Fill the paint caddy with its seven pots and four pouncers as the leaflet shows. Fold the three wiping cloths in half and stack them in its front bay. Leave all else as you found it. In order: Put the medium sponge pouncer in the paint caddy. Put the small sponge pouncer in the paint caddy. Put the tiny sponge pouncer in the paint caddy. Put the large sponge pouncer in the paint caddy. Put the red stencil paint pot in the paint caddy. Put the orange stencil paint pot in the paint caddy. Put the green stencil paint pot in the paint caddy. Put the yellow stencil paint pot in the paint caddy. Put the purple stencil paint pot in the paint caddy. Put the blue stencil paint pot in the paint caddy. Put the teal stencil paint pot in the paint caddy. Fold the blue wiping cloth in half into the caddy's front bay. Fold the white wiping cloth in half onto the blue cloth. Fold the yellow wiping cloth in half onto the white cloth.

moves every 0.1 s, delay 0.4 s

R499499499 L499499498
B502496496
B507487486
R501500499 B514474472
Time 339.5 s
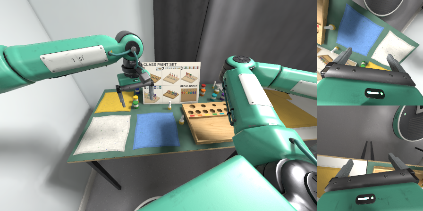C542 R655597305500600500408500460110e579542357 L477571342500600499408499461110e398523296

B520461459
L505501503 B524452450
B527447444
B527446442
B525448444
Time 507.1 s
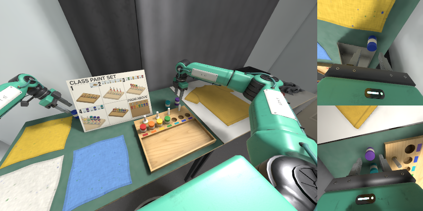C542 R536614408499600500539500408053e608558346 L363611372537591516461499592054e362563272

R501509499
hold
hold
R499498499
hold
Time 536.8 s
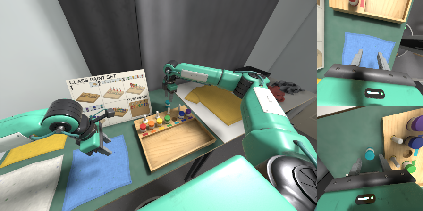C542 R518612399500600500540500408053e598557351 L449603306519598509539500408046e355561263

R500518499
R500514499
R500509499
R500505499
R500502499
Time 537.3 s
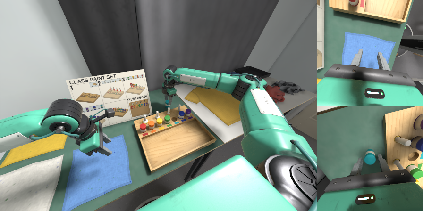C542 R518620399500600500539500408047e598560351 L449603306519598509539500408046e355561263

R500500499500500500497
R500499499500500500497
hold
hold
hold
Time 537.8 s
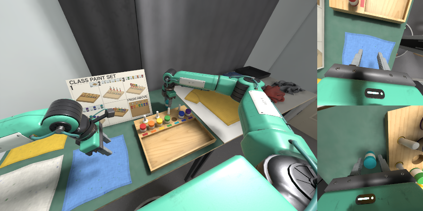C542 R518624399500600500539500408044e598562351 L449603306519598509539500408046e355561263

R500498499500500500497
R500498499500500500496
hold
R500499499500500500497
hold
R500499499500500500497
hold
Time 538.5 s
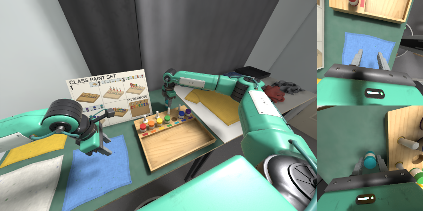C542 R518623399500600500539500408040e598562351 L449603306519598509539500408046e355561263

R500499498501500500497
hold
R500499499500500500500
hold
hold
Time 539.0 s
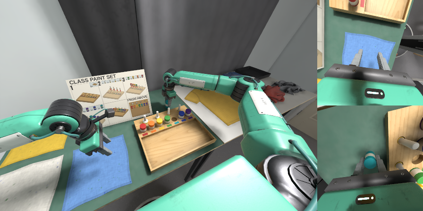C542 R518623399500600500539500408034e598562351 L449603306519598509539500408046e355561263

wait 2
R500494499
R500488499
R500476499
R500467498
R499460498e498483501 Le500500500
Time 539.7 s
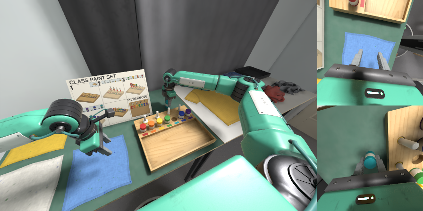C542 R518623399500600500539500408034e598562351 L449603306519598509539500408046e355561263

R500459496
R502463488500497500500
R504469479500494500500
R507482469500491500500
R508493462500489500500
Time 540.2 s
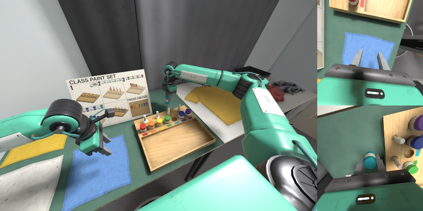C542 R518609399500600500539500408034e598555351 L449603306519598509539500408046e355561263

R509498458500487499500
R509499457500487499500
R508500458500487500500
R508502459500488500500e518501489
R507510464499489500500e514503491
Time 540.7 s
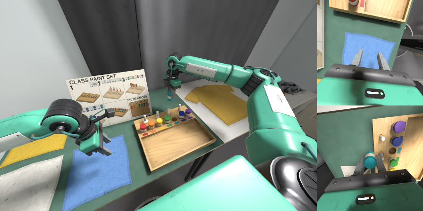C542 R520598385500600500552500414034e607552347 L449603306519598509539500408046e355561263

R506520472499492500500e510505493
R503530483499495500500
R501531493
R500525498500500500500
R500516499
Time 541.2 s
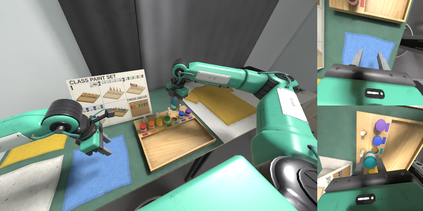C542 R525601366500600501569500428034e615554342 L449603307519598509539500408046e355561263

R499507499
hold
hold
hold
hold
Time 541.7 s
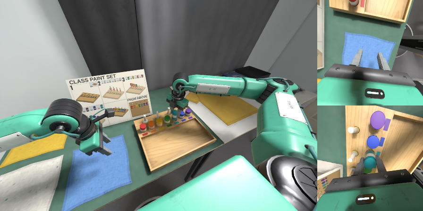C542 R525614363500600500571500429034e616558341 L449603307519598509539500408046e355561263

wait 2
R500500499
R501502500
R501503500
R500503500
R500503499
R500504498
R500505498
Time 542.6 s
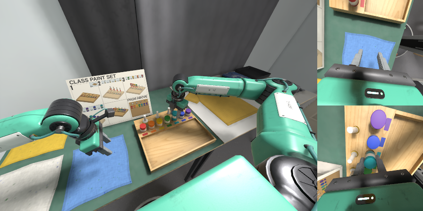C542 R525615364500600500571500429034e616558341 L449603307519598509539500408046e355561263

R500505499
R500506499
R500506499
R499504499
R499502499
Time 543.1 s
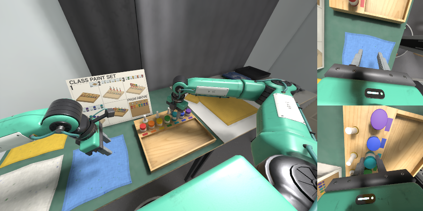C542 R525618363500600500571500429034e616559341 L449603307519598509539500408046e355561263

hold
hold
hold
R500500499500500500511
hold
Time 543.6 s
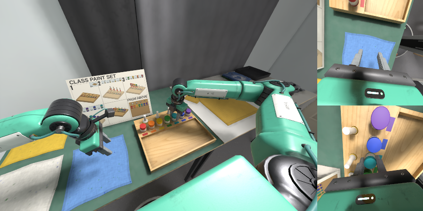C542 R525620364500600500571500429034e616560341 L449603307519598509539500408046e355561263

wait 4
R500494499
R500489499
R500481498
R500472498
R498463496
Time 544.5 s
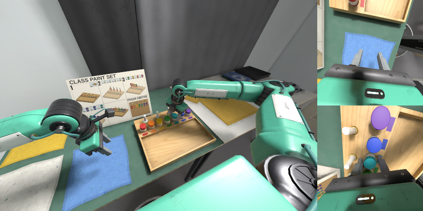C542 R525620364500600500571500429045e616560341 L449603307519598509539500408046e355561263

R496460492500499500500e495485503
R495470492501492500500e495486503
R496484493501485500500
R498494494501482499500
R498495494501481499500
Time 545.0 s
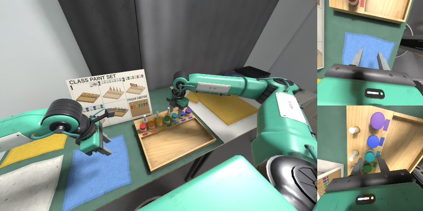C542 R525607363500600500571500429045e616555341 L449603307519598509539500408046e355561263

R497495494501481500500
R496495494501481500500
R496497493501481500500
R496497493501481500500
R496497492501481500500
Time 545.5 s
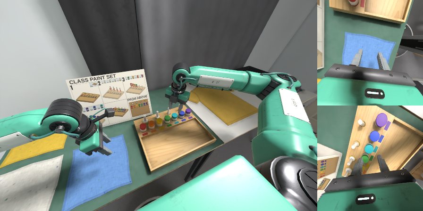C542 R523600360500600502588501452045e615553342 L449603307519598509539500408046e355561263

R496497492501481500500
R496498492501481500500
R495498492502481500500
R495498491502481499500
R495499491501481499500e496497503
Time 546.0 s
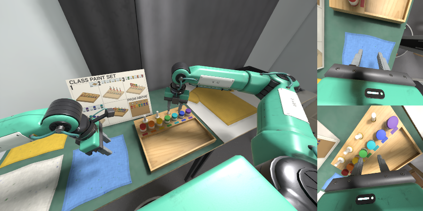C542 R521599357499600503599501485045e614553343 L449603307519598509539500408046e355561263

R495499491501482500500
R495499491501481500500
R494498491501481500500
R494499491501481500500
R494499490501481500500
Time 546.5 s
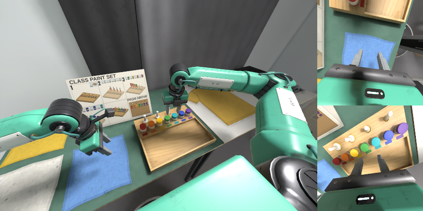C542 R519599353498600505598501519045e612552344 L449603307519598509539500408046e355561263

R494500490501481500500
R494500491501482501500
R493500491501482502500
R492500490501481502500
R492500489501481502500
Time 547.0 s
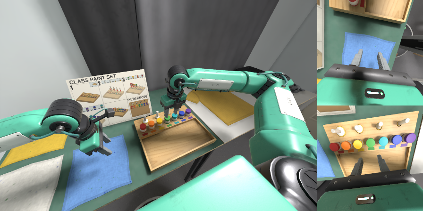C542 R516598348496600506585500552045e610553345 L449603307519598509539500408046e355561263

R492500490501481502500e496500502
R492501490500481502500e496499502
R492501489500481502500
R492501489501481502500
R491501489501481502500
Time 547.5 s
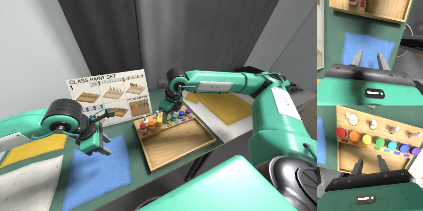C542 R512599344491599505563501578045e609554346 L449603307519598509539500408046e355561263

R491501489501481502500
R491502489500481502500
R492502489500482502500
R491501488501482502500
R491501488501481502500
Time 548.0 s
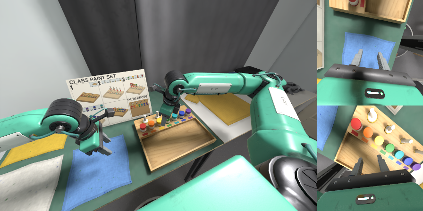C542 R507600339487599502532502595045e607554347 L449603307519598509539500408046e355561263

R491502489501481502500
R492502489501481502500e493502504
R492501489501481502500e493501505
R492501489500482502500e492501504
R493501490500484502500
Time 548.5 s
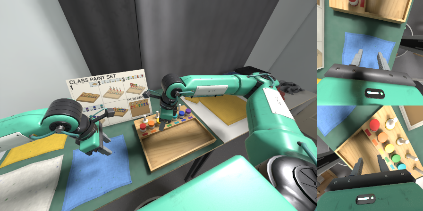C542 R503601333483599498499502600045e603557349 L449603307519598509539500408046e355561263

R495501492500487501500
R497500494501491501500
R498500496500495501500
hold
R499499499500499500500
